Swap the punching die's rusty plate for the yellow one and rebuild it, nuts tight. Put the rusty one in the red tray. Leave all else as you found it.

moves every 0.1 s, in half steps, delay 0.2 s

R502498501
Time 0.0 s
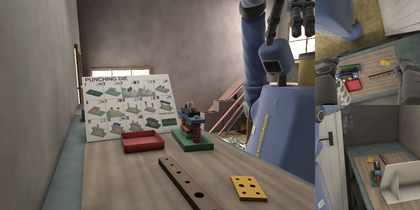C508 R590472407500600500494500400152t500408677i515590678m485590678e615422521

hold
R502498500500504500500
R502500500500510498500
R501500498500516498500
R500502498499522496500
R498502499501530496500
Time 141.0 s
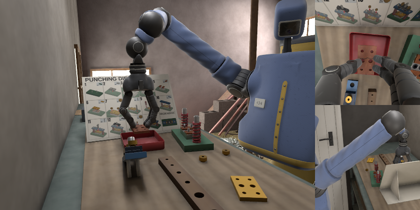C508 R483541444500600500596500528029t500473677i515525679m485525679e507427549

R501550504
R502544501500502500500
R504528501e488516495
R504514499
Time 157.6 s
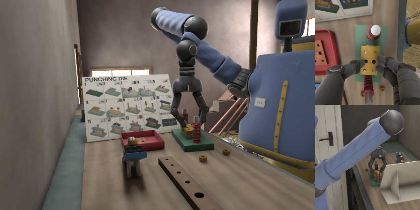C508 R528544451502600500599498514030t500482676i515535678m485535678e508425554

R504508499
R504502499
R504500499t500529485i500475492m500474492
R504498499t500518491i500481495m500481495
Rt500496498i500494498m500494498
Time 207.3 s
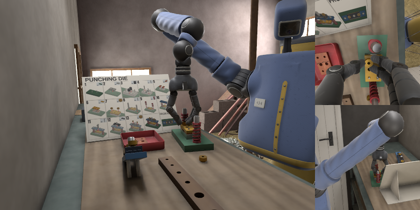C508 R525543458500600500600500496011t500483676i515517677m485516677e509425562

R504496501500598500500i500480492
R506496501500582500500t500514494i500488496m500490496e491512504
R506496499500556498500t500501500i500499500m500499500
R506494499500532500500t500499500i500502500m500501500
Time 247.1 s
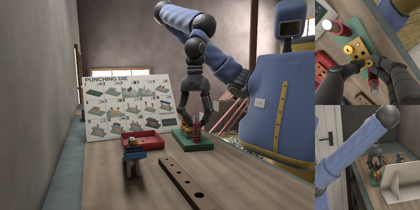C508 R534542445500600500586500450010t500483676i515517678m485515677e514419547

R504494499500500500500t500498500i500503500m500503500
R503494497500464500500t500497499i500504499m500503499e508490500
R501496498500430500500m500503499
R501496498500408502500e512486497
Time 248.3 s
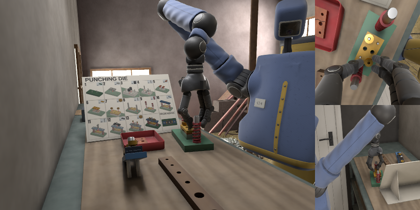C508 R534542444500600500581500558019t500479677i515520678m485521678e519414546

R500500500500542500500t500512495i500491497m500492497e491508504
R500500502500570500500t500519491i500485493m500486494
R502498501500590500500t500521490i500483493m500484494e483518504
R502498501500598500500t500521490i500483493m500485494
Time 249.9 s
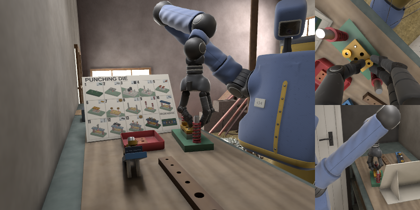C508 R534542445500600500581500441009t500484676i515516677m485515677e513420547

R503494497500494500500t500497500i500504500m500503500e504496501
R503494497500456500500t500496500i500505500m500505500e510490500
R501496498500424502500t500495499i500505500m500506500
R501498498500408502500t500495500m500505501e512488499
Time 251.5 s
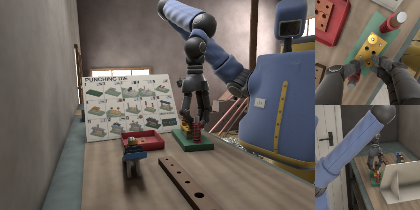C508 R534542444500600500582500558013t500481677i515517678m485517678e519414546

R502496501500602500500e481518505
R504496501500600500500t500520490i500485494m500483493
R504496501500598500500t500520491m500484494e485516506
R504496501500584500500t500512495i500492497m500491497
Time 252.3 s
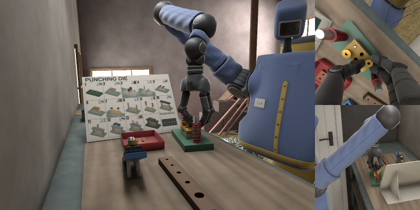C508 R534542445500600500579500439010t500483676i515516677m485516678e513420547

R501494498500448500500t500495499i500506500m500505499
R501496498500420500500t500494500i500506501m500505500
R501498498500406500500t500496501i500503501e512488497
R501498496500400502500m500502501
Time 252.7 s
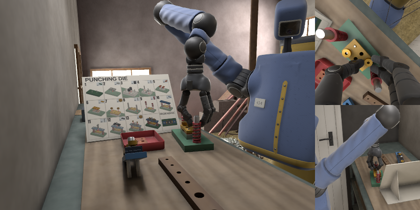C508 R534542444500600500585500447018t500479676i515520677m485520677e514419547

R503498497500398502500e518484498
R503498497500400500500t500504500i500497500m500497500
R503498497500402500500t500505500i500496500m500496500e514486499
R503500497498408500500t500505500i500496500m500495500
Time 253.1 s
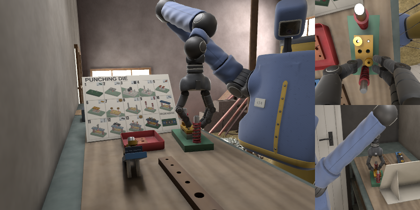C508 R534542444500600500599500515026t500475677i515523678m485523678e517416546

R505502497498442500500t500505500i500496500m500496500
R504502499500482500500t500504500i500496500m500496500
R502500500500522500500t500503499i500498500m500499500e498504499
R500498500500554500500t500510495i500492497m500493497
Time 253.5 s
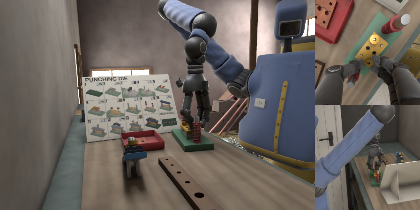C508 R534542443500600500572500569016t500480677i515520678m485519678e519413546

R500498502500578500500t500517492i500487495m500487495
R500498502500594500500t500520490i500484493m500484493e482518502
R502498501502600500500t500522489i500482493m500482493
R505496503502600500500t500523488i500481492m500481492e484516502
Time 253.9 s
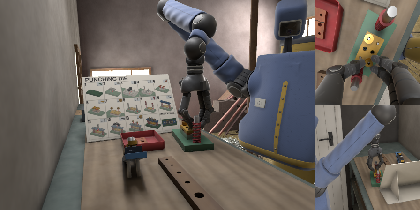C508 R534542444500600500591500542011t500483676i515518677m485517677e518415546

R505496503500598500500t500525488i500480492m500481492
R505496503500596502500t500524488i500482492m500482492e486516503
R504496501500578500500t500512495i500491497m500491497
R506496501500552500500t500499500i500501500m500500501
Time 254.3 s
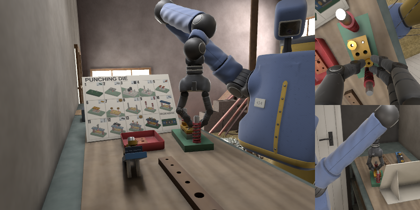C508 R533543444500600500596500471009t500484675i515517677m485515677e514419547

R504494499500528500500t500498500i500502500m500502500
R504492499t500498500i500503500m500503500
R503492497500478500500t500497500i500503500m500503499e508492500
R501494498500440500500i500503500m500503500e512486499
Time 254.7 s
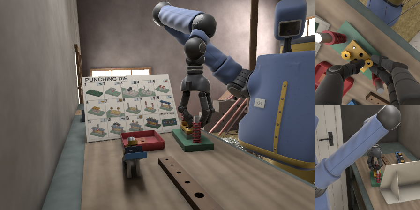C508 R534542445500600500576500434013t500482676i515518677m485517678e512421547

R501496498500414500500i500502500m500502500
R501500498500404500500t500498500m500503500e512488497
R503500495500400502500t500497500i500502500
R503498495500400502500m500503501
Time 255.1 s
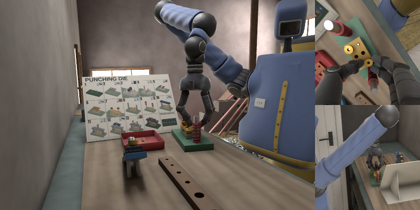C508 R534542444500600500594500465019t500479676i515521677m485520677e515418547

R503498497500400500500t500503501i500497501m500497501e514488499
R503498497500400500500t500503501
R504500499498414500500t500504500m500495500e512488499
R503502497498450500500t500505500i500495500m500495500
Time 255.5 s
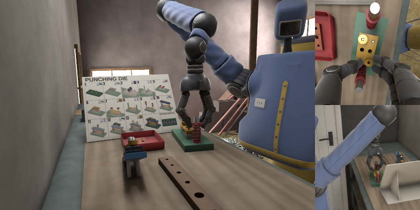C508 R534542444500600500593500536023t500477676i515523678m485522678e518415546

R502502500500490500500t500504499i500496499m500497499
R502500500500530500500t500513495i500489496m500490496
R502500500500560500500t500521490i500483493m500484493
R500500502500582500500t500524488i500481492m500482492e484516504
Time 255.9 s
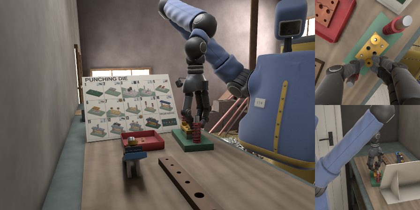C508 R534542444500600500572500569014t500481677i515519679m485518678e520413546

R500498502500594500500i500481492m500482493
R503498503500600500500i500481492e484518504
R503498503502602500500
R504496501502600500500e484518502
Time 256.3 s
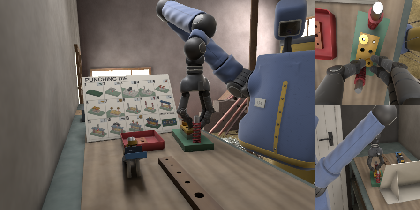C508 R534543444500600500598500522010t500484675i515517678m485515677e517416546

R504496501500594500500
R504496501500562500500
R504496499500526500500
hold
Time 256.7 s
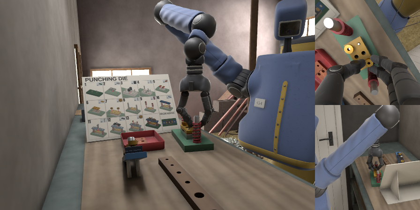C508 R534543445500600500588500452009t500484675i515517677m485515677e514420547

Rt500519491i500484494m500486494
Rt500518492i500486495m500487495
R504496499500508500500t500508497i500494498m500495498
R504496499500520500500t500499500i500501500m500501500e500500500
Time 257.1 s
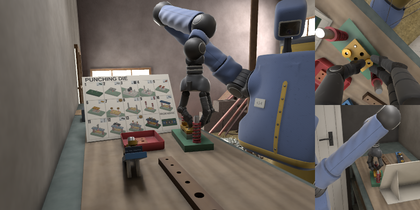C508 R534543445500600500582500442010t500484675i515517677m485515677e513420547

R504496499500518500500t500498500i500502500m500502500
R504494499500506502500t500498500i500503500m500503500
R502494500500472502500t500497500i500504500m500504500
R501494498500434500500t500496500i500505500m500506500
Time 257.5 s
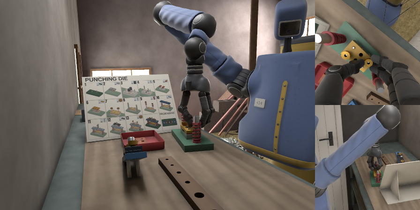C508 R534542445500600500575500434015t500480676i515519678m485517677e513420547

R501496498500410500500t500496500i500503500e510490500
R501498496500402500500t500497500
R503498495500400500500e516484496
R503498497500400502500
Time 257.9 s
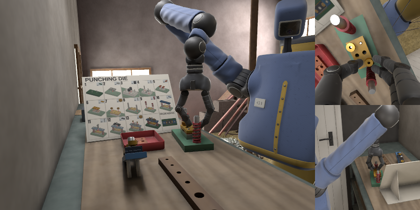C508 R533542444500600500597500477024t500476676i515523678m485523677e515418547

R505498497500400502500t500504500i500495500m500496500e516484498
R505500497500402500500e514486499
R503500497500420500500
R501500498498458500500t500504500i500495500m500496500
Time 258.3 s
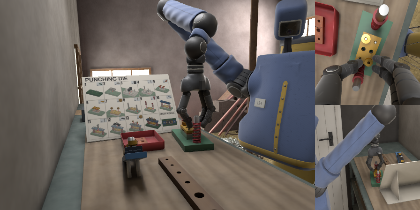C508 R534542444500600500588500548022t500477676i515521678m485522678e518415546

R502502500500500500500t500504501i500499500m500496501
R502500500500536500500
R502500500500564500500t500508497i500492497m500495498e488512503
R500500502500586500500t500518491i500484494m500486494
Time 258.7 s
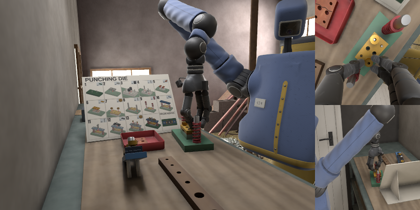C508 R534542444500600500576500565015t500481677i515519678m485518678e520413546

R502498501500598500500t500521488i500481492m500484492e483518504
R503498503500600500500t500520491i500481493m500486495
R505498503500600500500t500520491m500487495e482518502
R504496501502598500500t500523489i500480492m500485494
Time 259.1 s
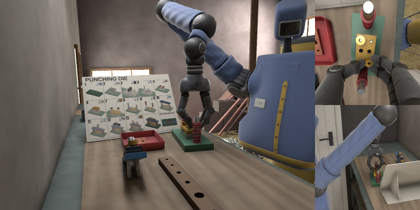C508 R533543444500600500600500509009t500484675i515517677m485515677e517416546

R504496501502592500500t500517492i500485494m500489495e486516501
R504498501500568500500t500506498i500495499m500496499
R504496499500542500500t500499500i500501500m500501500
R504494499500520500500t500498500i500503500m500502500
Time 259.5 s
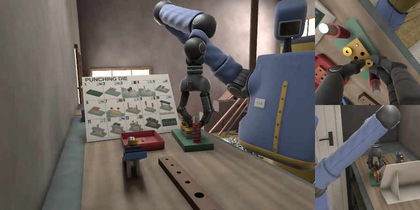C508 R534543445500600500583500444009t500483676i515516678m485514677e514419547

R504492499500500500500t500497500i500504500m500503500
R504494499500464500500t500497500i500504500m500504500e507490502
R501496498500430502500t500495500i500504500m500506501
R501498498500408502500i500503500m500506501
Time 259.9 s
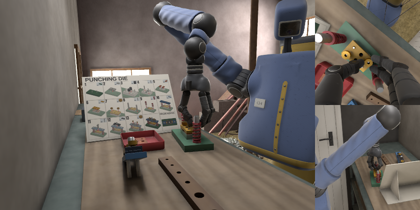C508 R534542445500600500578500437016t500480676i515520678m485517677e513420547

R501498496500400500500e512488499
R501498496500400500500
R503496497500400500500i500499500m500500501e516484500
R505498497498400500500t500504500i500495500m500495500
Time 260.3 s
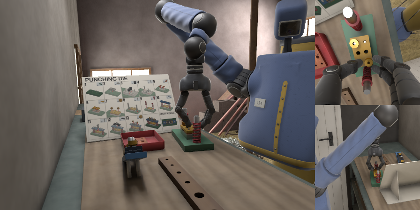C508 R533542444500600500600500499025t500475676i515523678m485523678e516417547

R503500497498402500500e514486499
R501502498500428500500t500504500i500495500m500494499
R503500497500466502500t500504500i500495500m500495500
R504502499500508500500t500504500i500499500
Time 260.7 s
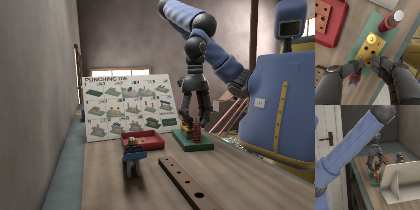C508 R534542444500600500577500564018t500478676i515519678m485519678e519414546

R502500500500542500500t500499500m500501500
R500500500500570500500t500507497i500494497m500495497e485516506
R500498502500588500500t500515493i500487495m500488495
R502498501500598500500t500524489i500481492m500480492e483518506
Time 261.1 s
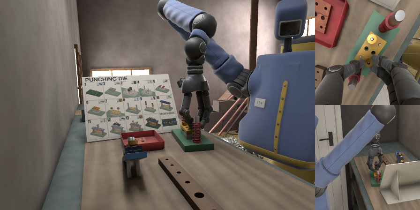C508 R534542444500600500584500554014t500481676i515517678m485518678e519414546

R502498501500600500500t500525487i500478490m500480491
R502496501500600500500i500478491m500480492e482518502
R504496501500598500500t500524488i500479491m500481492
R504496501502588500500t500516493i500486495m500488495e488514501
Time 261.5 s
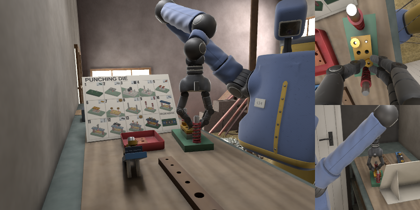C508 R534543444500600500599500487009t500484675i515515677m485515677e516417547

R504496501502562500500t500504499i500497499m500497499
R504496499500538500500t500499500i500501500m500501500
R504494499t500498500i500502500m500502500
R502492500500494502500t500497499i500503499m500503499
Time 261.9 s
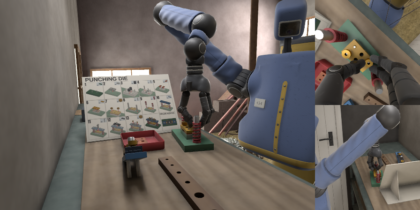C508 R534543445500600500578500437010t500482676i515516678m485515677e513420547

R501492498500456502500t500497499i500504499m500504499
R503494497500424500500e510488500
R501498498500406500500t500499500i500503500m500503500
R501500498500402500500t500498501i500503501m500503501e514484497
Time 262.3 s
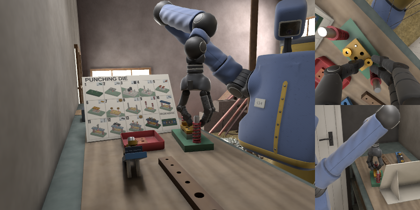C508 R534542444500600500587500451017t500479675i515520677m485519676e514420547

R503498495500400500500t500497501m500503501
R503496495500400502500t500499501i500500501m500501501e516484498
R503498497498400500500t500503501i500496501m500497501
R504500499500404500500t500503501e514488499
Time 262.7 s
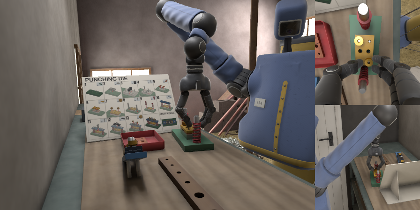C508 R534542444500600500598500521023t500477676i515522678m485522677e517416546

R504502499500434500500t500504500i500495500m500496500
R503502497t500505500i500495500m500495500
R502502500500516500500t500505499i500495499m500496499
R500500500500548500500t500513494i500489495m500490496e488510503
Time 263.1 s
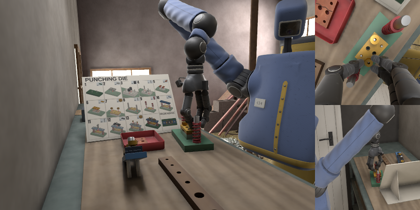C508 R534542444500600500572500570016t500480676i515519678m485519678e520413546

R502500500500574500500t500521490i500483492m500484493
R502498501500592502500t500521489i500482492m500483492e483516504
R502498501500600500500t500521490i500482493m500483493
R502496501500602500500t500523489i500481492m500482493e483518504
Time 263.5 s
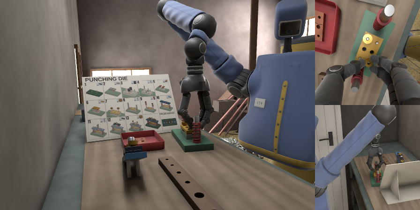C508 R534543444500600500593500537010t500483675i515516677m485516677e518415546

R502496501500600500500t500524488i500480492m500481493
R504496501500596500500e488514503
R504496501500578500500i500481492m500482493
R504496499500540500500t500522489
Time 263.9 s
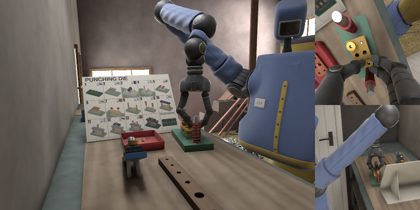C508 R534543444500600500594500466009t500484675i515515677m485515677e514418547

Rt500522490i500482493m500484493
Rt500521490i500483493
hold
R504498499502506500500t500512495i500491496m500491496
R504496499502516500500t500501500i500499500m500499500
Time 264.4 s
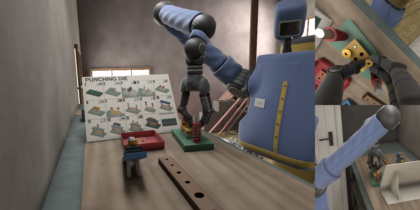C508 R534543445500600500582500442009t500483675i515515677m485515677e513420547

R504496499500518502500t500499500i500501500m500501500
R502494500500512502500t500498500i500503500m500503500
R502492500500488500500t500497499i500504499m500504499
R501492498500450500500t500496500i500506500m500505500e507492504
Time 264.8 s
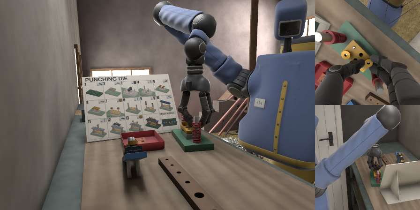C508 R534542445500600500576500435012t500481676i515516678m485516678e513420547

R501496498500418500500t500495500i500506500m500505500e513486501
R503498497500404500500i500504501m500504501
R503498495500402500500t500498501e512486499
R501498496500400500500
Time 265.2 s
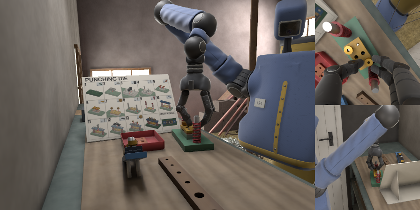C508 R534542444500600500592500462021t500477676i515522678m485521677e515418547

R503498497499400502500t500503500i500496500m500497500e514486499
R505500497498400500500t500505500i500495500m500495500
R503500497500408500500t500505500i500494500e514486499
R501502498500442500500t500504500i500495500m500495500
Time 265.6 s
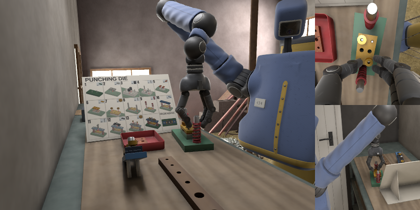C508 R534542444500600500595500533025t500476677i515524678m485523678e518415546

R504502499500482502500t500504500i500499500m500495500
R502502500500522500500t500506498i500494498m500495499
R500500500500552500500t500516493i500487494m500489495
R500500502500578500500t500525487i500479491m500482491e483516506
